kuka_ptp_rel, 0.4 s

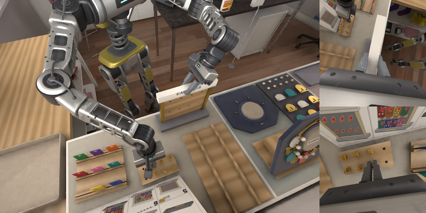R joints 73 47 -96 66 76 -61 54, 553 -370 857, 19 -10 -98, -48 -88 0, 5. L joints 82 -2 -73 49 101 -87 -70, 499 -98 1048, -24 -45 -86, -87 48 -1, 26. Torso joints 479. Base. Camera 677 -439 1491, -38 40 -83, 76 65 -3

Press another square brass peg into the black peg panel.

R: PTP_REL {A1 1.64, A2 2.11, A3 0.28, A4 3.90, A5 -0.95, A6 -1.70, A7 0.86}
R: GRIP(0.0)
L: PTP_REL {A1 -0.03, A2 0.22, A3 0.02, A4 0.45, A5 0.00, A6 0.04, A7 0.21}
L: GRIP(0.0)
